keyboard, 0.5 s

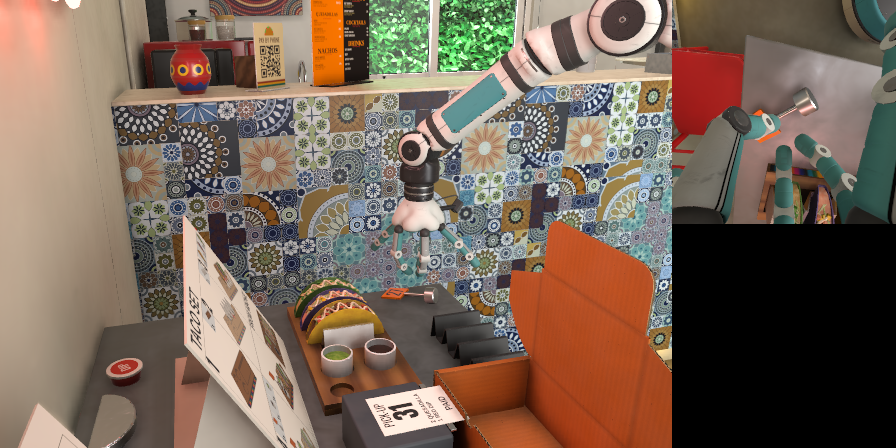R 160 462 1084, 0 100 0, -47 0 -88, 24, tips 0 -20 146, 112 -36 129, 12 16 146, -12 16 147, -112 -37 129. Base. Camera 1360, -1 32 95, 100 2 0

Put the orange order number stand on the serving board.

> a1 f49 s2
